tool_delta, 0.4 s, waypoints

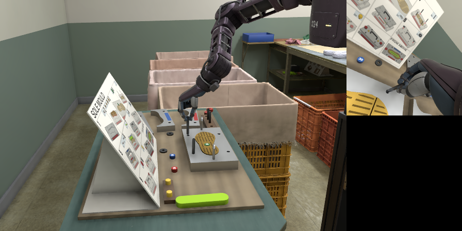R 44 375 1028, 0 100 3, -98 -1 19, 2, tips 12 33 105, 20 47 105, 6 47 106, -8 35 50, -18 34 45. Base. Camera 483, -1 34 94, 100 2 0

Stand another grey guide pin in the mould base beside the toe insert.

R501499501500499500499t501507498i500496499m500497499r500500500l500500500
